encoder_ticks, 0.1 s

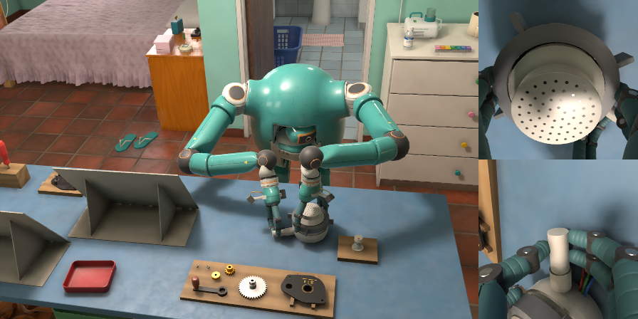R joints 88 46 -52 114 42 -86 -120, 577 -35 28, 57 19 -80, -76 -24 -60, 15, tips 0 -16 144, 12 16 145, -12 17 146. L joints 111 46 -64 88 -91 99 29, 549 69 70, 0 0 -100, 80 -60 0, 113, tips 0 64 147, 12 -66 148, -12 -66 148. Torso joints 360. Base. Camera 1775 84 1155, -81 -15 -57, -14 99 -6
3045,2567,1451,3345,2530,1069,688,15,0,-16,144,12,16,145,-12,17,146,3308,2572,1321,3051,1013,3170,2380,113,0,64,147,12,-66,148,-12,-66,148,360,0,0,2048

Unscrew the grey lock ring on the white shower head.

3045,2567,1452,3346,2530,1069,690,1,0,6,133,12,-3,137,-12,-4,137,3307,2569,1323,3046,1011,3173,2690,98,0,34,149,12,-43,151,-12,-43,151,360,0,0,2048
